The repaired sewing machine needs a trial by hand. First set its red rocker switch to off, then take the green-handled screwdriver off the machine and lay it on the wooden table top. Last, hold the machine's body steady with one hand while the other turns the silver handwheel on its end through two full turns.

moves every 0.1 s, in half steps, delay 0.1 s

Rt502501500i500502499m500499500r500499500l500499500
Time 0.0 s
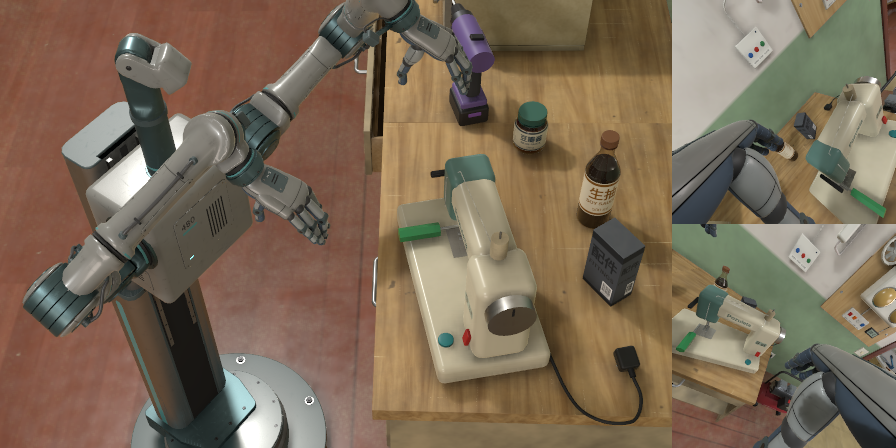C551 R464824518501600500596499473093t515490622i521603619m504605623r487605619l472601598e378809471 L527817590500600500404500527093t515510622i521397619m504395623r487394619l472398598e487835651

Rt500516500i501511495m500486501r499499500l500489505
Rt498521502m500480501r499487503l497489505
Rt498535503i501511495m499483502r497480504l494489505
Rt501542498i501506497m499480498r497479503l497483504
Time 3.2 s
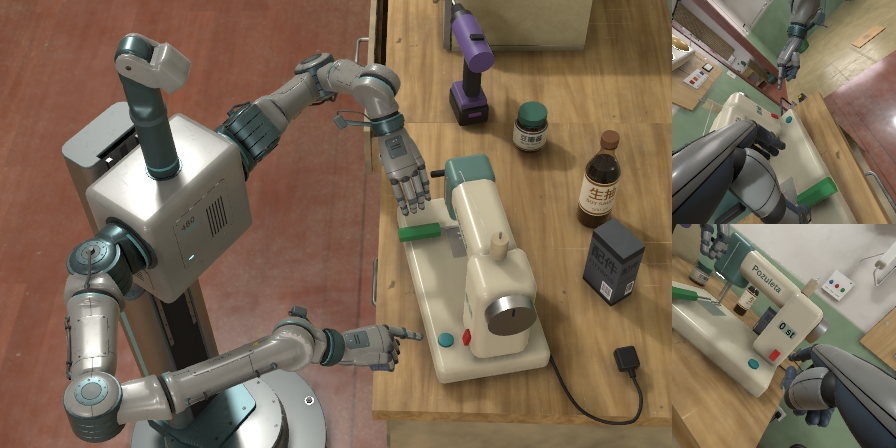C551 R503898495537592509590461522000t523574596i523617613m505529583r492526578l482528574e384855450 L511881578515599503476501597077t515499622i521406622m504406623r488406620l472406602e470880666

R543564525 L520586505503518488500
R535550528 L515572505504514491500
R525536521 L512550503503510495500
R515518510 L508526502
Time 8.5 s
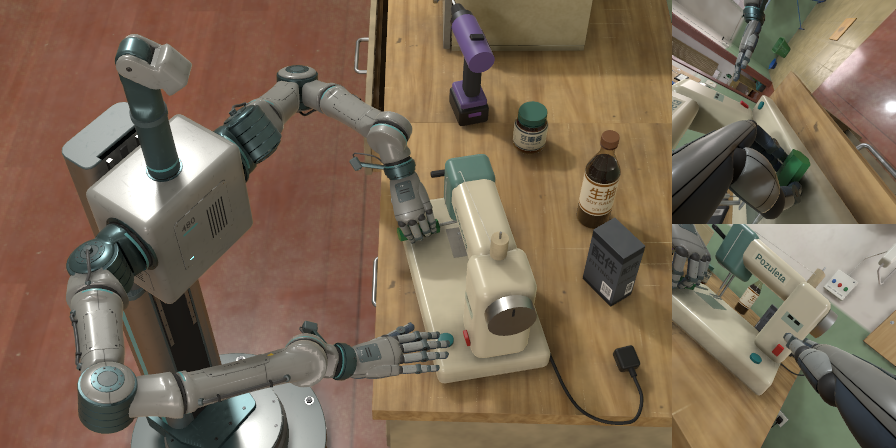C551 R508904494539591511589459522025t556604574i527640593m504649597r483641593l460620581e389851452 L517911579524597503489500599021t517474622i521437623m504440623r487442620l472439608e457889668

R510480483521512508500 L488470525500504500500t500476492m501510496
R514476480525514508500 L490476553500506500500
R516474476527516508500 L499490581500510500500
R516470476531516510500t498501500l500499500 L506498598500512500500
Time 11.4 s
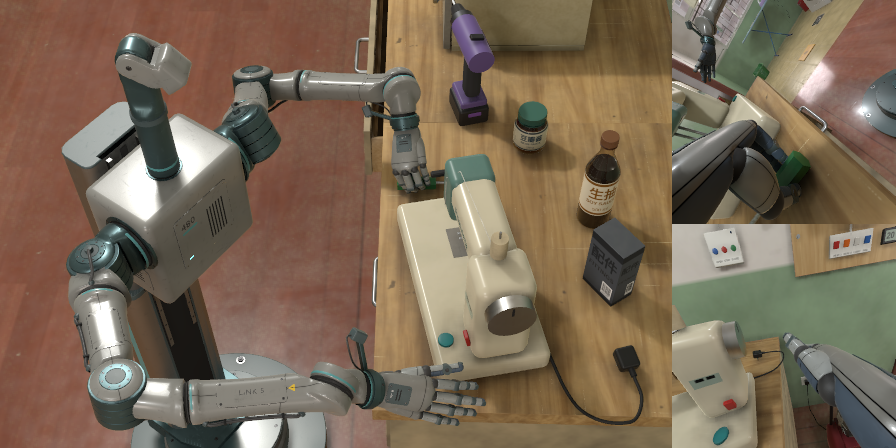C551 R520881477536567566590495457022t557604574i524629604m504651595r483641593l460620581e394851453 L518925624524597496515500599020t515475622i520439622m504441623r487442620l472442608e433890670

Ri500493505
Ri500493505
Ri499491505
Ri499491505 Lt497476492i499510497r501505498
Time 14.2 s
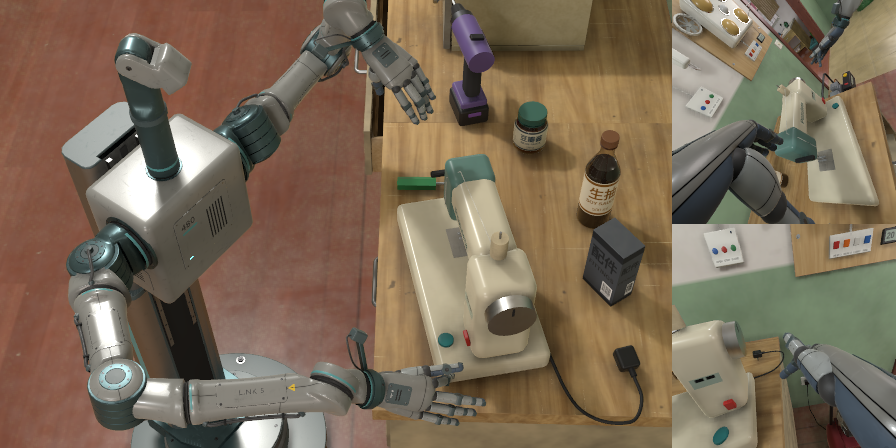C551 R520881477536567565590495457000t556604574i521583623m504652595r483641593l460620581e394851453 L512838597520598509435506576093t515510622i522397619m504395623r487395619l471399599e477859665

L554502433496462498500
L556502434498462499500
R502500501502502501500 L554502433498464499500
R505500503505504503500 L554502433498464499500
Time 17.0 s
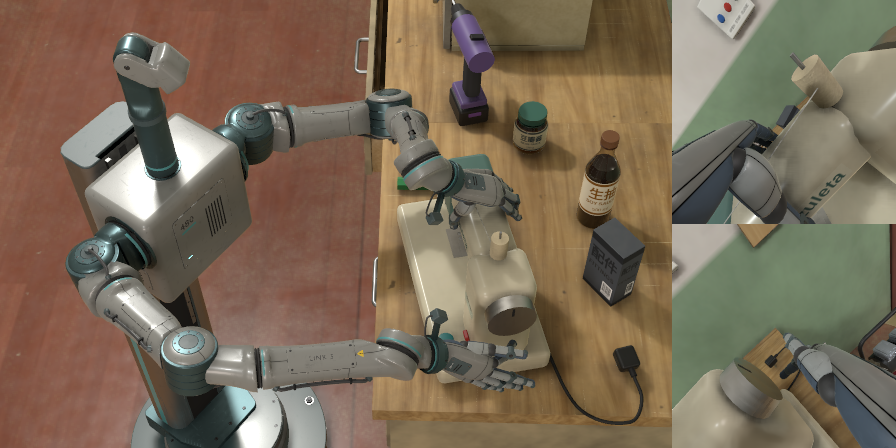C551 R550878495549535580572536441000t556604574i521583623m504652595r483641593l460620581e422852468 L549868550510599514401511495093t515511622i521391617m504395623r487395619l471399599e508864619

Li501512504
Lt500497501i501510503
hold
R504502500 Lt500496501
R504502502m500498502 Lt500497501i500504502m500506500r500505500l500503502
R503500508 L501520498t500498500i500501500
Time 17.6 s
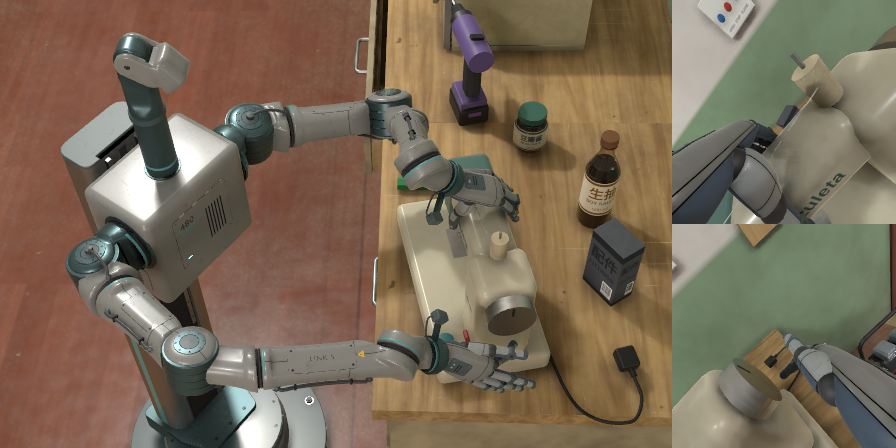C551 R550879494549535580572536441000t556604574i521583623m504652595r483641593l460620581e422852468 L549868550510599513401510494093t515511622i521397619m504395623r487395619l471399599e508864619

R500498513 L501524498i500501500l500503502
R499500515 L501528498m500506500r500504500l500504502
R501502516 L501532498m500506500r500505500
R502502514 Lm500506500l501503502
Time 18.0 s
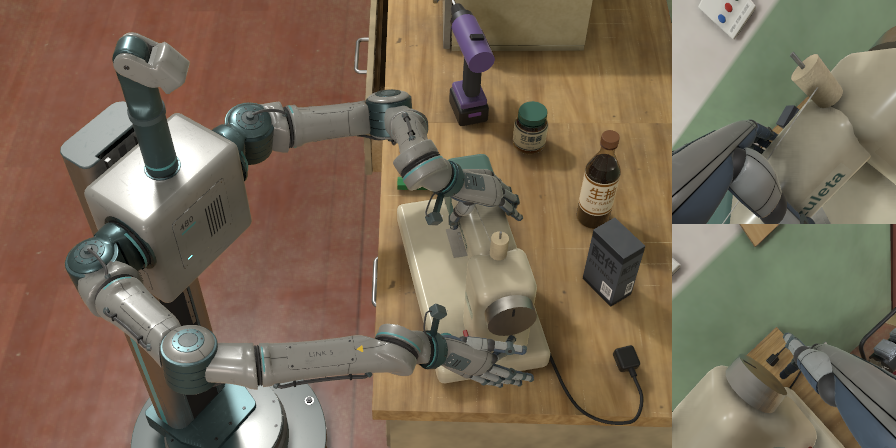C551 R549878497549535580572536441000t556604574i521583623m504650597r483641593l460620581e422851468 L549868550510599513401511494093t515510622i521389616m504401623r487400620l472402601e508865619

R507502512 L502530496m500506500r500504500l500499500
R528500516i499499500 L502530492m500505500r500504500
R546492520i499498501 L501530489m500505500r500504500
R548480520i499495501 Lm500505500r500504500
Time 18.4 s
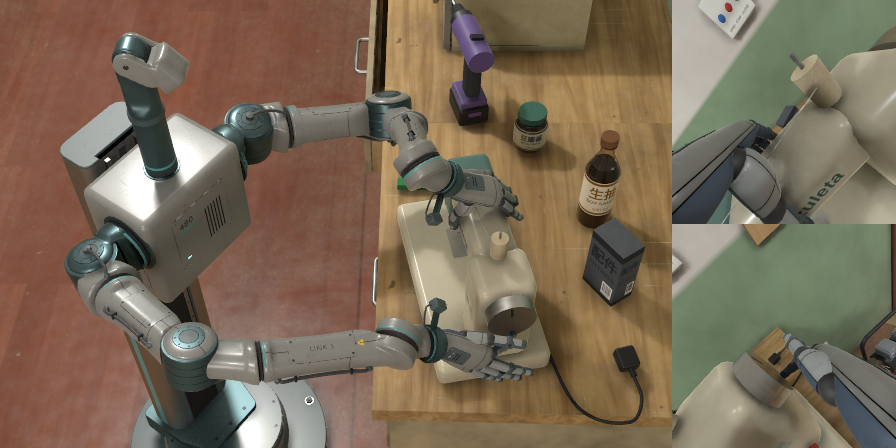C551 R551877500549535580572535440000t556604574i521585623m504650597r483641593l460620581e423851470 L549868550510599513401511494093t514510621i520389616m504409623r487406620l471403601e508865618

R538466518i500490501 Lt502490502i502512505m500502500r500501500
R522458515i501487501
R508452515i501488501 Lr500499500
R491454514e490464498
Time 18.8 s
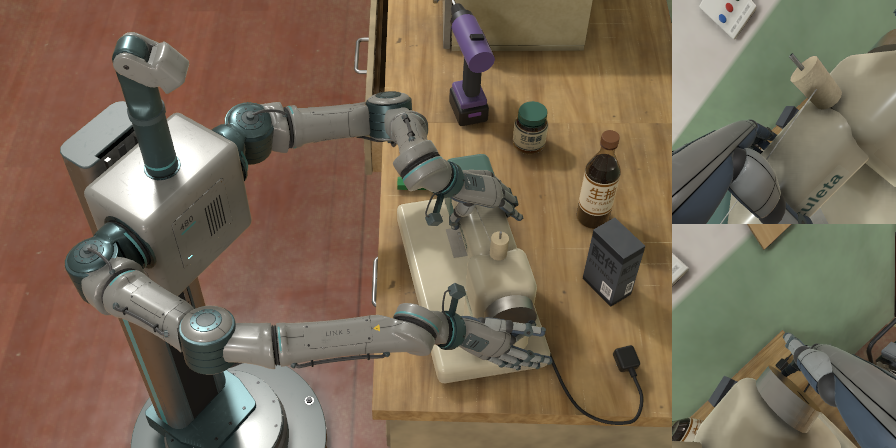C551 R557870501550535580572535440000t556604574i520588623m504650597r483641593l460620581e429849477 L549868549510599512401511494093t513507622i519389616m503410623r487409620l471402601e508866618

R479460512
R466470511
R456482508
R453500506
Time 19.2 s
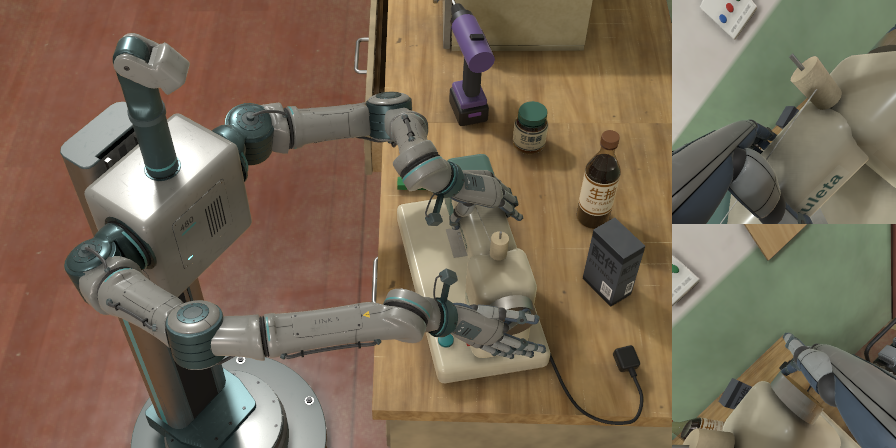C551 R552861501550535579571535439001t556604574i521590623m504650597r483641593l460620581e424842474 L549868549510599512401511494092t512507622i519389616m503410623r487408620l471402601e508866618

R454516505i500486501
R460532505 L501530494
R471544504
R485554504
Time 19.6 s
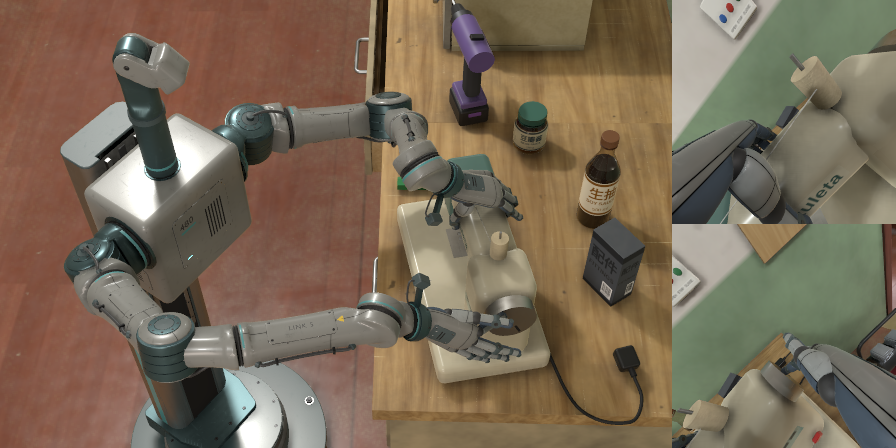C551 R542863500550535579571535439001t556604574i522590623m504650597r483641593l460620581e414839466 L549868549511599512401511494092t512507622i519389616m503410623r487408620l471402601e508866618

R500562504
R519560507
R533552509
R545540513
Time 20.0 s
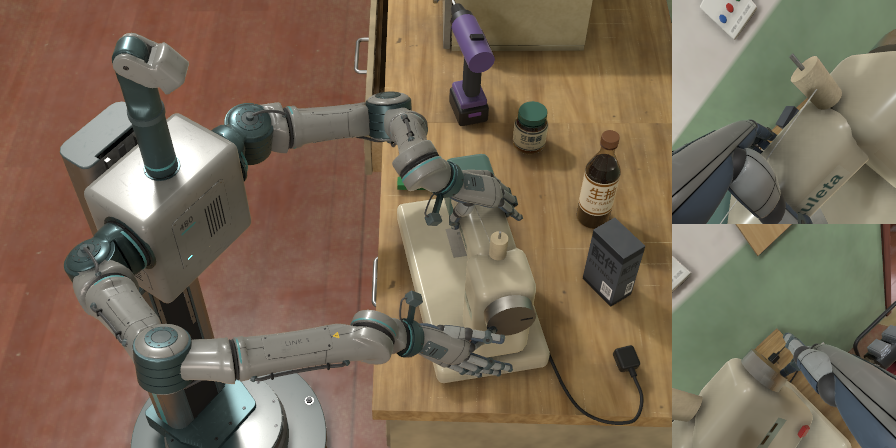C551 R541873498550535579572535440000t556604574i522586623m504650597r483641593l460620581e414844464 L549868549511599512401511494092t512507622i519389616m503410623r487408620l471402601e508866618

R549528514
R536516513
hold
R509506509
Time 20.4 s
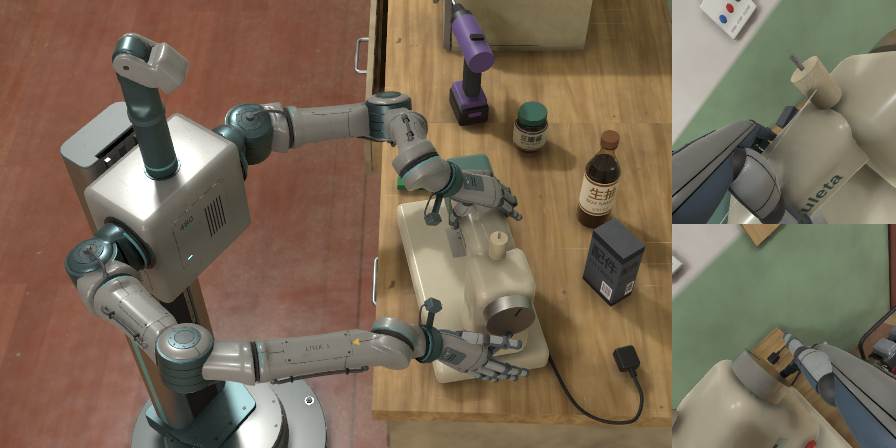C551 R548878499550535580572535440000t556604574i522584623m504650597r483641593l460620581e421850468 L549868549511599512401511494092t512507622i519389616m503410623r487408620l471402601e508866618

hold
hold
hold
hold
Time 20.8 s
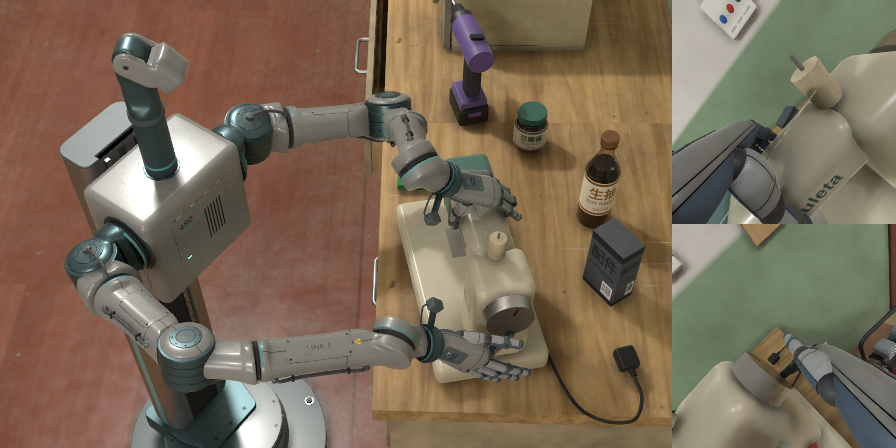C551 R549878499550535580572535440000t556604574i521584623m504650597r483641593l460620581e421850468 L549868549511599512401511494092t512507622i519389616m503410623r487408620l471402601e508866618

hold
hold
hold
R524502514
R541494517
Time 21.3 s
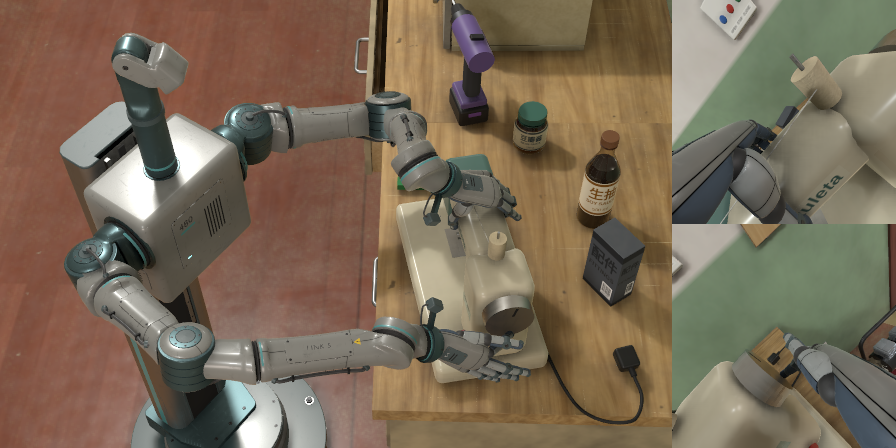C551 R548878499550535579572535440000t556604574i521584623m504650597r483641593l460620581e421850468 L548868549511599512401511494092t512507622i519389616m503410623r487408620l471402601e508866618

R544482519
R539472521
R528460520
R513456519
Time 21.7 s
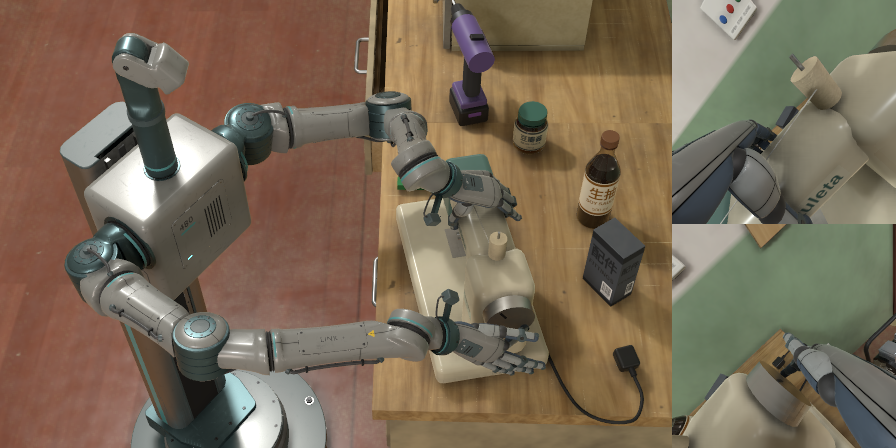C551 R556873501550535579572535440000t556604574i521586623m504650597r483641593l460620581e428850475 L549868549511599512401512494092t512507622i519389616m503410623r487408620l471402601e508866618

R499456517
R487460514e485466490
R474468512
R464478510
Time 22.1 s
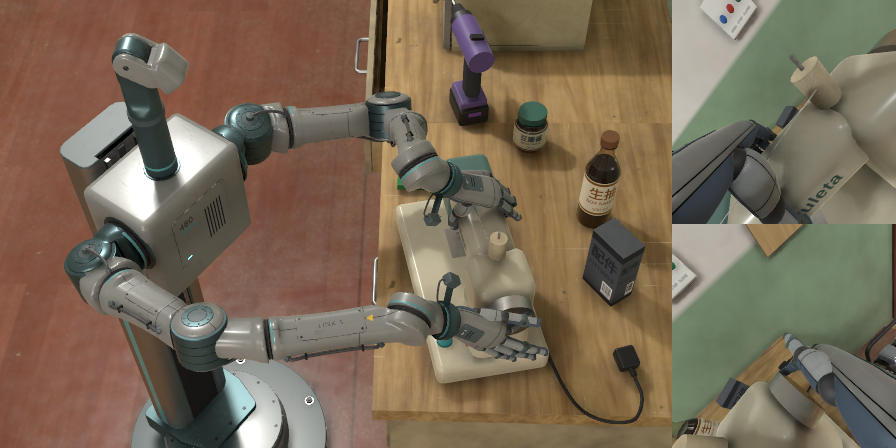C551 R554863501550535579571535439001t556604574i521590623m504650597r483641593l460620581e426844475 L549868549511599512401511494092t512507622i519389616m503410623r487408620l471402601e508866618

R459492507
R459508507
R462522506
R467536504
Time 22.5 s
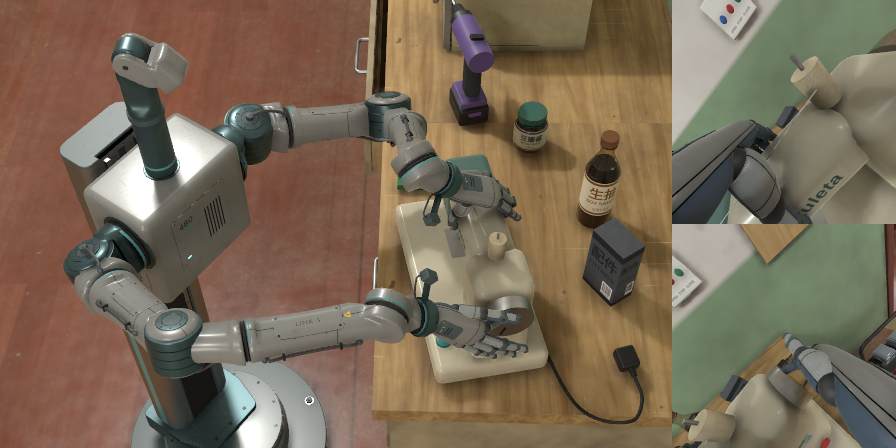C551 R545860500550535579571535439002t556604574i522592622m504650597r483641593l460620581e417839468 L548868549511599512401512494092t512507622i519390616m503410623r487408620l471402601e508866619

R479546503
R492556503
R508560506
R521558508
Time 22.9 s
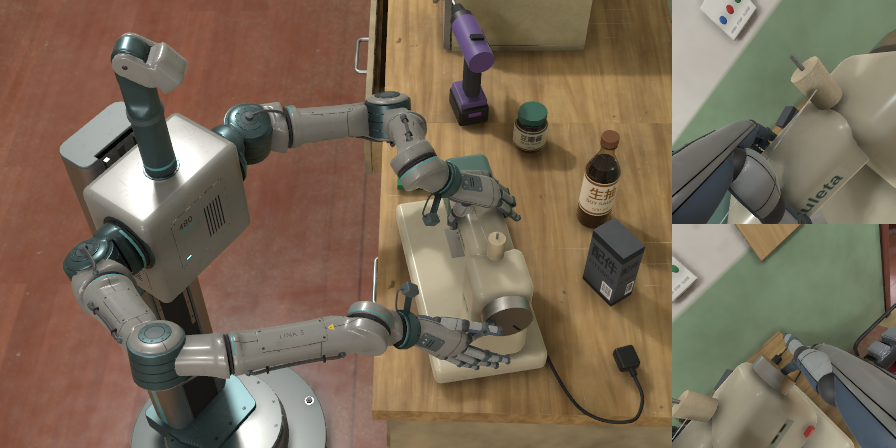C551 R538868499550535579572535439000t556604574i522589623m504650597r483641593l460620581e412841463 L548868549511599512401512494092t512507622i519390616m503410623r487408620l471402601e508866619

R535550510
R547542513
R552528516
R556512518
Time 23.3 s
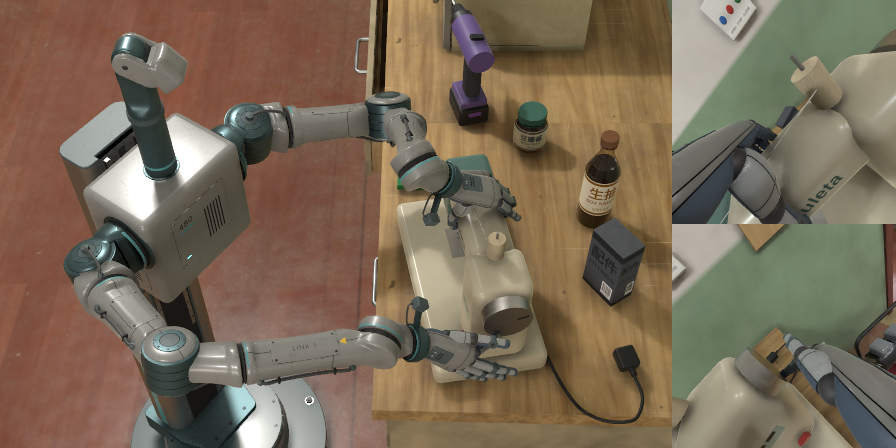C551 R544877499550535580572535440000t556604574i522585623m504650597r483641593l460620581e417847465 L548868549511599512401512495092t512507622i519390616m503410623r487408620l471402601e508866618

R555498519
R549488519
R532490517
hold
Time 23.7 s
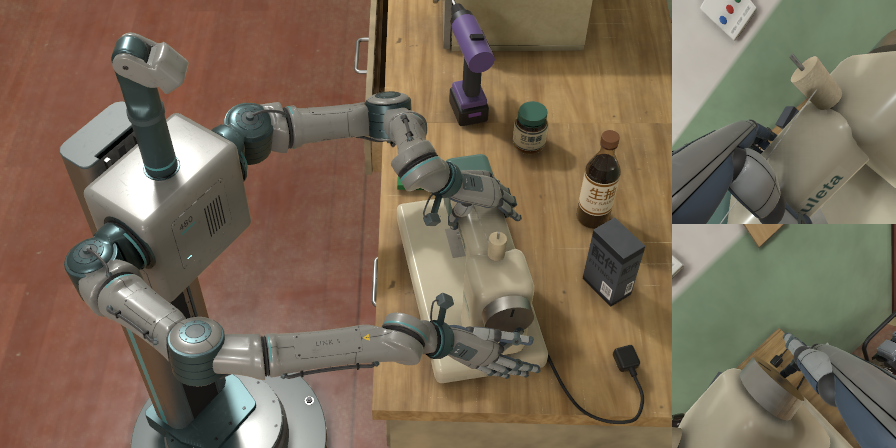C551 R554875500550535580572535440000t556604574i521585623m504650597r483641593l460620581e426851473 L549868549511599512401512494092t512507622i519390616m503410623r487408620l471402601e508866618

R509504513
hold
hold
hold
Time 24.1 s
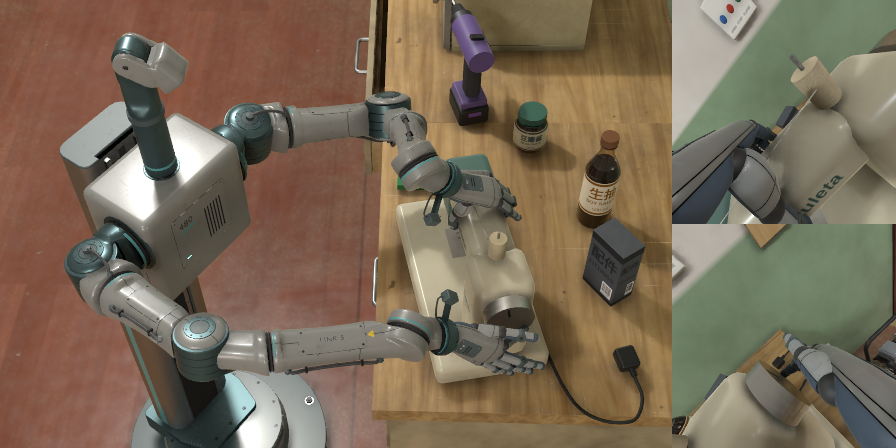C551 R555874500550535579572535440000t556604574i521585623m504650597r483641593l460620581e427851474 L549868549511599512401512494092t512507622i519390616m503410623r487408620l471402601e508866618

R511506492 L504530495t502495501i501506503
R511506472 L503530499t500499500i500501500m500501500
R498506448i500492500 L503522499t500502500i500501500m500498500r500498500l500499499
R481508433 L504512497t499503500m500496500r500496500l500497498
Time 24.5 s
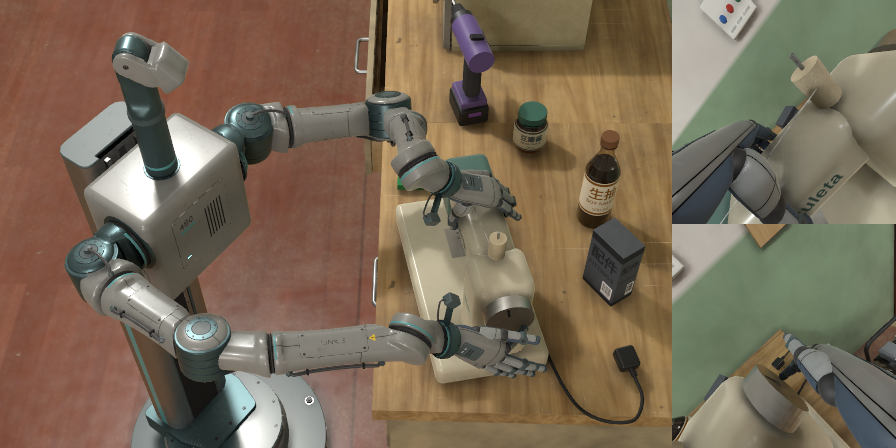C551 R555874498549535580572535440000t556604574i521578624m504650597r483641593l460620581e427852474 L548868549510599512401511494093t513507622i519388615m504410623r487408620l471402601e508865619

R475504437 L504500497m500495500r500495500
R476504453e474496475 L504484500i501503501
R487502476 L504460500m500498500
R495500491 L503436499501500503500
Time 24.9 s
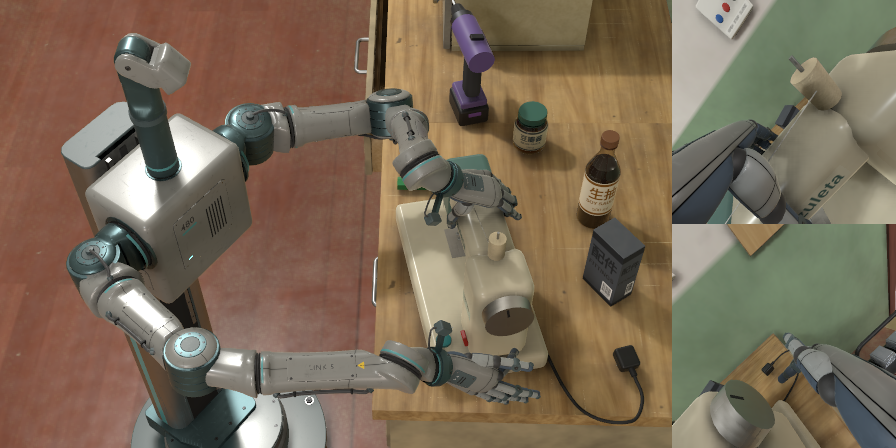C551 R550875486549535580572536441000t556604574i521575623m504650597r483641593l460620581e422853468 L548867549508599514401509495093t512511621i518389616m503405623r487404620l471399599e509863618

L502428501498500510500i500500501m500498500r500497500l500499499
L502434501496500518500t501500500i501503502m500490500r500494501
L502454501498500519500t502500500i502505502
L503472499498500514500i502505502
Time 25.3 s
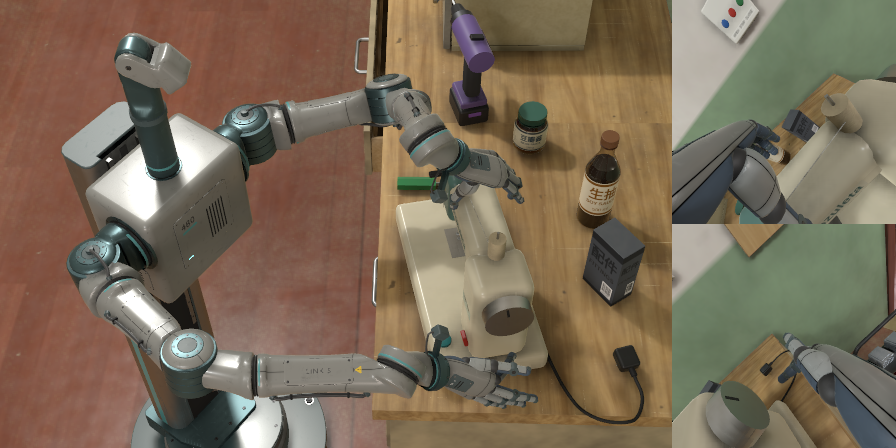C551 R549875485549535580572536441000t556604574i521575623m504650597r483641593l460620581e421853468 L549853549501599513400502495093t512510622i519390616m503402623r487400620l471398598e508850616

L502490501498500508500r500497499
L502498501t501500500i501502501
hold
hold
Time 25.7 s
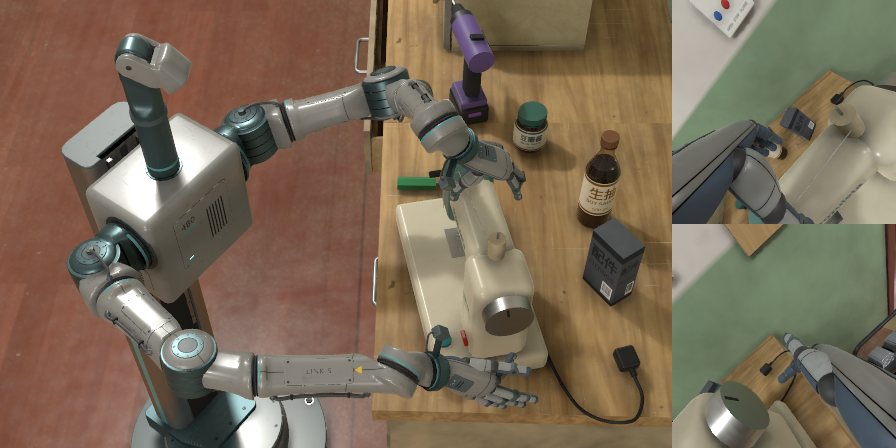C551 R549875484549535580572536441000t556604574i521575623m504650597r483641593l460620581e421853468 L549849549494599513400494495093t514510622i521395618m503395623r487395620l471398598e508845615

hold
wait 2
R497500501
hold
hold
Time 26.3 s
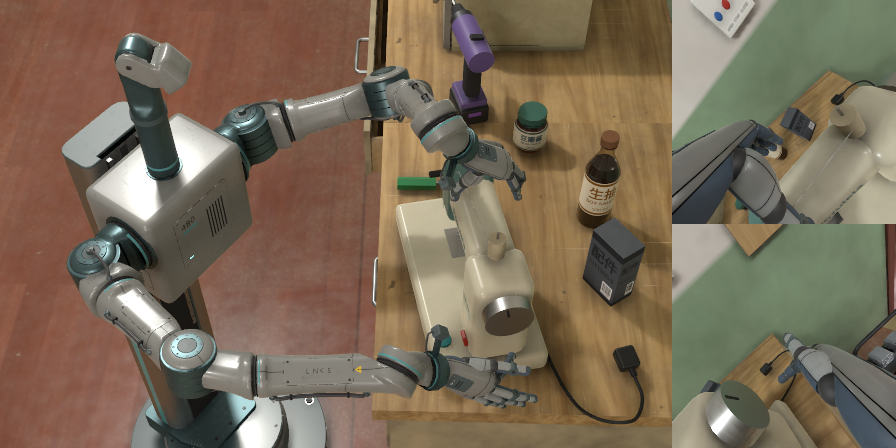C551 R549875485549535580572536441000t556604574i521575623m504650597r483641593l460620581e421853467 L549849549494599512400495495093t515510622i521396619m503395623r487395620l471398598e508845615

hold
hold
hold
hold
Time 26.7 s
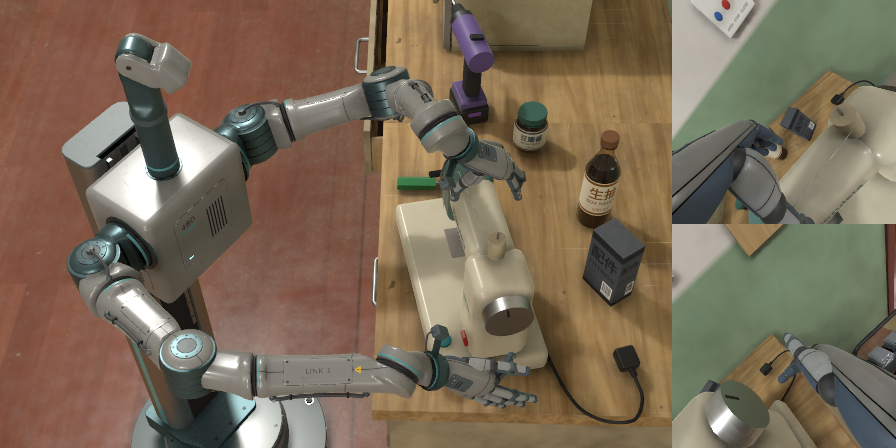C551 R549875485549535580572536441000t556604574i521575623m504650597r483641593l460620581e421853467 L549849549494599513400495495093t515510622i521396619m503395623r487395620l471398598e508845615

hold
hold
hold
hold
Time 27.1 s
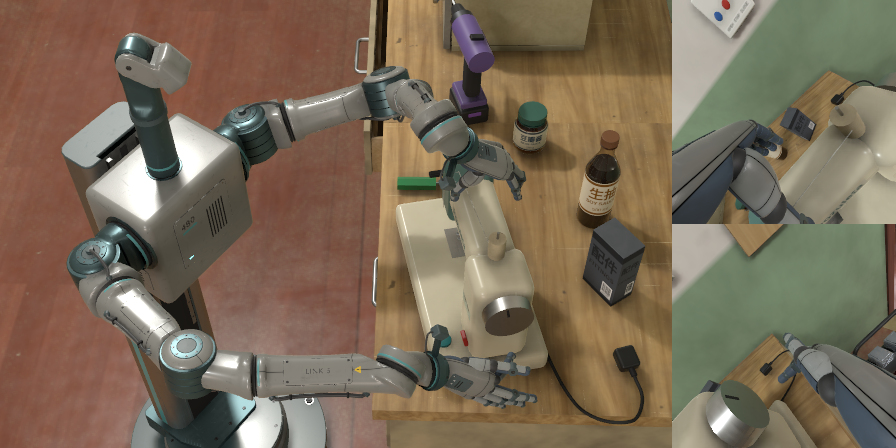C551 R549875485549535580572536441000t556604574i521575623m504650597r483641593l460620581e421853467 L549849549494599513400495495093t515510622i521396619m503395623r487395620l471398598e508845615

done
